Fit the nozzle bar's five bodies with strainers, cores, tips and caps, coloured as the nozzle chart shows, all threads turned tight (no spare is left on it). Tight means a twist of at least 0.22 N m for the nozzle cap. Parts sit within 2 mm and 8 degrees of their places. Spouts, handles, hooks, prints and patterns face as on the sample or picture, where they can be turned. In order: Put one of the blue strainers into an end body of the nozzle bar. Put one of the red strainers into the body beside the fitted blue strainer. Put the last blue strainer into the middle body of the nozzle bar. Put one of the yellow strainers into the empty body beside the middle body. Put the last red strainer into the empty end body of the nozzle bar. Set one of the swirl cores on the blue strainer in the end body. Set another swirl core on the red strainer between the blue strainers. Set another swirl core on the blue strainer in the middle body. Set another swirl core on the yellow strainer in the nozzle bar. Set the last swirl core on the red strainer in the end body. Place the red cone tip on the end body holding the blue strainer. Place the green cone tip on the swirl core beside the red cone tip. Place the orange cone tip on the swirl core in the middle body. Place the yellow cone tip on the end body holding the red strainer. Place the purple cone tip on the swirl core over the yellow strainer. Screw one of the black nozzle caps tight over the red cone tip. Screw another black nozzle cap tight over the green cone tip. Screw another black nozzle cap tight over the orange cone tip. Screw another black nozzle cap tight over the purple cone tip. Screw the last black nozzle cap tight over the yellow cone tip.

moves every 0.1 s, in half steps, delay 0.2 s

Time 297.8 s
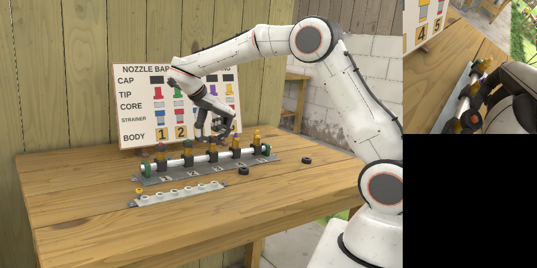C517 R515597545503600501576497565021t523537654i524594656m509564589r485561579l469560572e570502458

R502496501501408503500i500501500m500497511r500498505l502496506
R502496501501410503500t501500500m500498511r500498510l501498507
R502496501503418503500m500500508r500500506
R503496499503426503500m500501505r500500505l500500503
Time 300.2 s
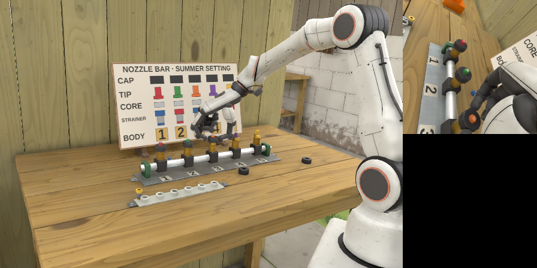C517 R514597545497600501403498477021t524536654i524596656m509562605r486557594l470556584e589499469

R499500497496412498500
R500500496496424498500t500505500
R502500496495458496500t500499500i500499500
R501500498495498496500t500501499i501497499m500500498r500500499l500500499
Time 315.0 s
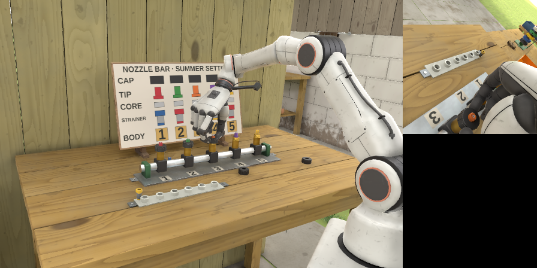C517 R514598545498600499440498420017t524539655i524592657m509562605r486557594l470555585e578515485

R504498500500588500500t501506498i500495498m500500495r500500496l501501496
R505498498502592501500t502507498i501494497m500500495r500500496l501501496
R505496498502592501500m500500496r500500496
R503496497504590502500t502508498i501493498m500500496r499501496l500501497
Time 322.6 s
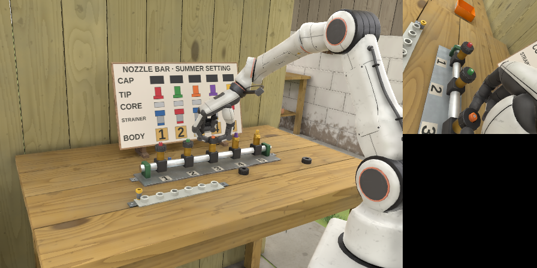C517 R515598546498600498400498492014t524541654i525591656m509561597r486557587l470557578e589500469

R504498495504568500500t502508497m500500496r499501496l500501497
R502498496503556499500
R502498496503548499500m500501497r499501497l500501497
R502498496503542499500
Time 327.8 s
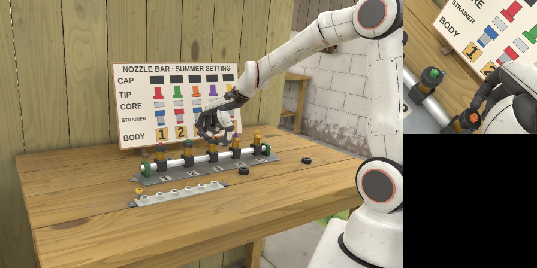C517 R515598545499600502423498563021t524537654i524597656m508561606r486557593l470555585e596490448

R500498500497452501500
R500500500497446501500
R500500500497440501500
R500498500497428501500
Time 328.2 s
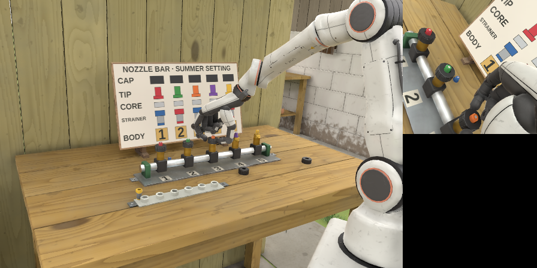C517 R515598545498600502405498532021t524537654i524597656m508561606r486557593l470555585e594493455

R500498500497418501500
R498500499497412501500
R501502498496410498500t500501500i500499500
R501502498496410498500t500505500i500495500
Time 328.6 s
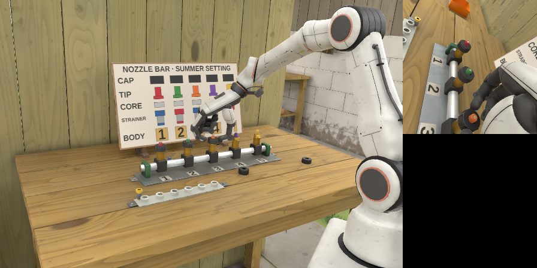C517 R514598545497600501404497473021t524537654i524597656m508561606r486557593l470555585e588500470

R501500498496412498500
R502500496495434496500t500499500i500495500
R500500496495468496500t500498500i500499500
R502500496497512497500t500501499i500497499m500501499r499500499l500501499
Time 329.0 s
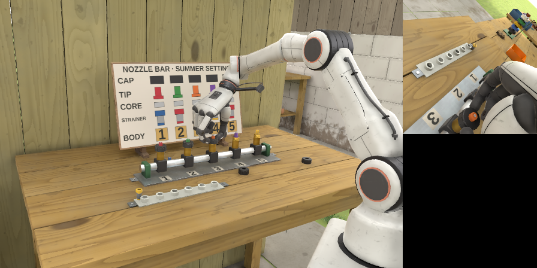C517 R514598545497600499438498422016t524540654i524593657m508561605r486557593l470555585e579514485

R504500500499556497500t501507498i501494497m501500496r499500496l501500496
R506498501498582499500t501509498i501492497m501500495l501501496
R505496498500590500500m500500495r500500496l501501496
R505496498502592501500i501492497m500500495r500501496l501501496
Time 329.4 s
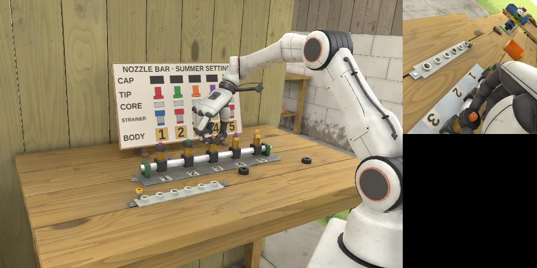C517 R514599545499600498417498445015t524541654i525591656m509561602r486557590l470556582e584508480

R503496497502592501500i501493498m500500496r500501496
R504496495504590502500m500500496r500501496l500501497
R504496495504580502500m500500496r500501496l500501497
R504498495504572502500
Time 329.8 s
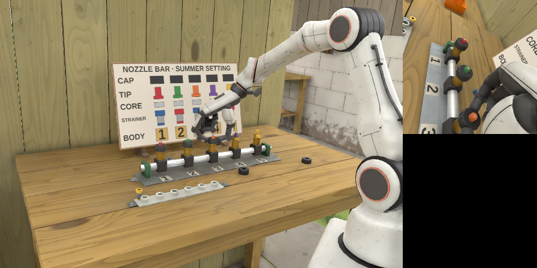C517 R515599546499600498400499502015t523540654i525591656m509561597r486558586l470557578e590498467

R502498494504560502500t502508497m500500496r500501496l500501497
R502498494504552500500
R502498496503546499500m500501497r499501497l500501497
R500498496503540499500
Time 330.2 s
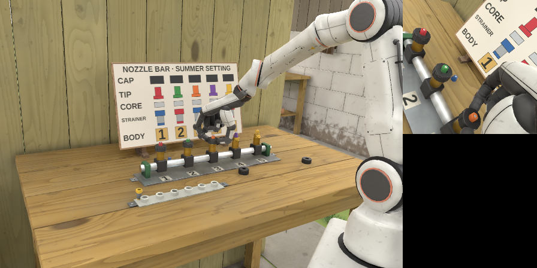C517 R515599546498600500416498554014t524541654i524591656m509562592r486559581l469558574e595491451

R500498496503536499500m500502498r499502499l500501499
R500498496503532499500
R499498497501530498500
R499498497501532498500
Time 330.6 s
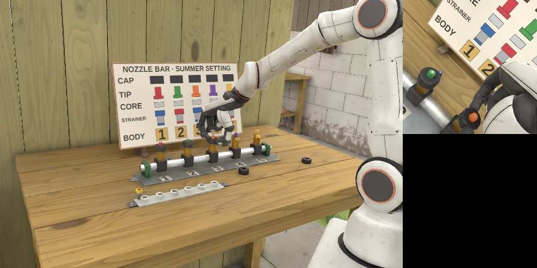C517 R515599545498600502432497573015t524541654i524591656m509563590r485560580l469559572e596490447

R499498497503528499500t501505498i501495498
R499496497502518501500t500502500i500498500
Rt500499500i500501500
R500498500501502498500i500501500
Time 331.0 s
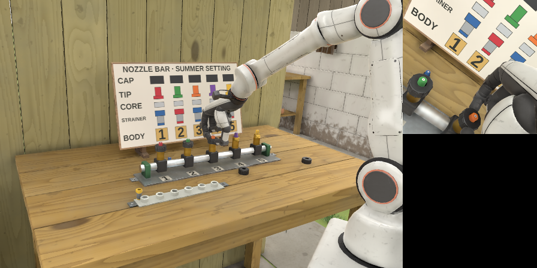C517 R515598545498600502448497586016t523540654i524591656m509564589r485560580l468560572e596490445

R500498500501498498500t501498499i500502499
R501498498500486500500t501498500i500502500
R501498498500476500500t500497500i499503500
R502498501500470500500t500498500i500503500m500499502r500499501l500499501
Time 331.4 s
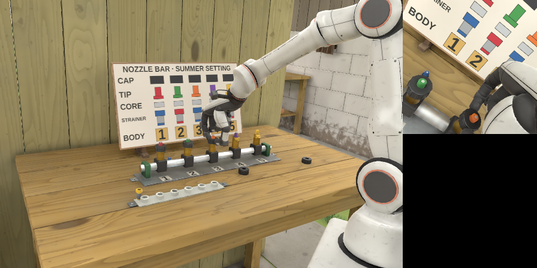C517 R515598545498600502448497585019t523538654i524593656m509564589r485560580l468560572e596490445

R500500500500468500500t500499500m500499508r500499502l501497504
R502500501500468500500i500501500m500499508r500497509l502496506
R501498498499466502500m500500509r500498507l501499506
R500498500499464502500t501501500m500500508l501499504
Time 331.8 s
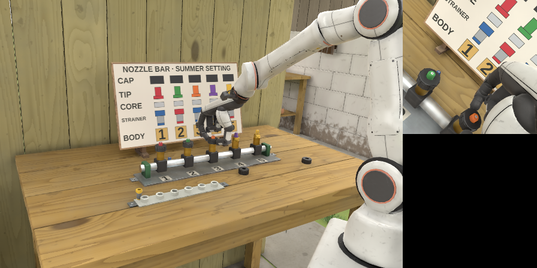C517 R515599545499600502430498571022t523536654i524596656m509563594r485559582l469557575e596490446

R500498500499458502500m500499507r500500503l501500502
R500498500499452502500r500500503l501500502
R500498500497448501500t500504500i500496500m500500502r500500506l501499505
R500500500497438501500t500505500i500495500m500500501
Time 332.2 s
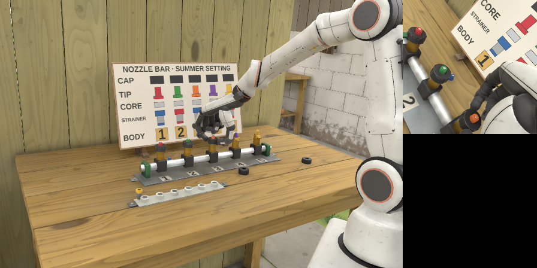C517 R515598545498600502410497543021t524537654i524596657m509562604r486557589l470556580e595492452

R500500500497428501500i500495500
R502500501497446501500t500498500i501495500
R502500501497474501500i501495500
Rt499501499i500498499r500500499l500501499
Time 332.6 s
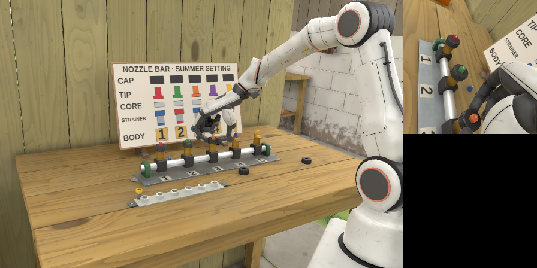C517 R515598545497600501400497502017t524539655i524592657m509562605r486557594l470555585e592495461

Rt500506498i500496497m500500496r500500496l501501497
Rt501508498i501495497l501501496
Rt501504499i501497498m500500495r500500496l501501496
Rt500502500m500500495r500500496l501501496
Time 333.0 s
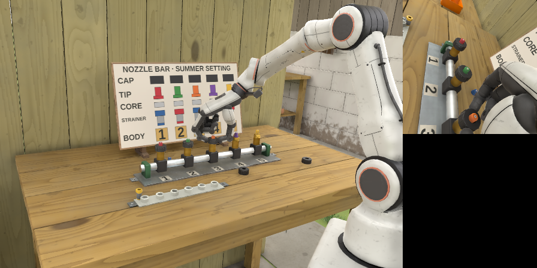C517 R514599545497600500400497496016t524539654i525591656m509562603r486558592l470556583e591497465

R501498498500524500500t500505499i501495498r500500496
R503498497500556500500t500507498i501492497m500500496r500501496l500501497
R503498497500570500500t501510497i501491497m500500496r500501496l500501497
R503498497503564499500t502512496i501489495m500500496r500501496l500501497
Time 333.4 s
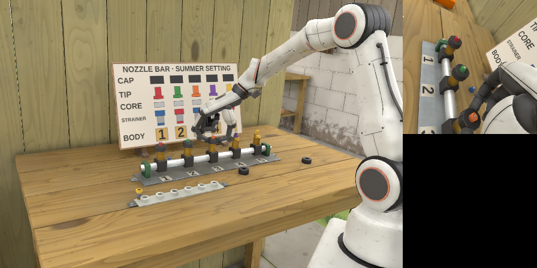C517 R515599546497600500401497516015t523540654i525590656m509562597r486558586l470557578e593495460

R503498497503556499500t503513495i502487494m500500496r500501496l500501497
R502498496503548499500t503515495i503486494m500501496r500501496l500501497
R502498496503544499500t503518493i503483492
R502496496503538499500m500502498r499502498
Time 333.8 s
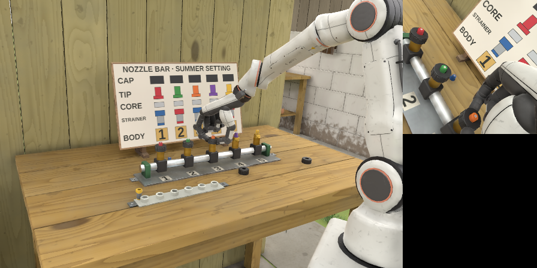C517 R515599546498600500418498557014t524541654i525590655m509562592r486559581l469559574e595491450

R502496496503532499500t503519493i503481492l500501499
R501496498503530499500m500501499
R501496498503530499500
R501498498502530501500
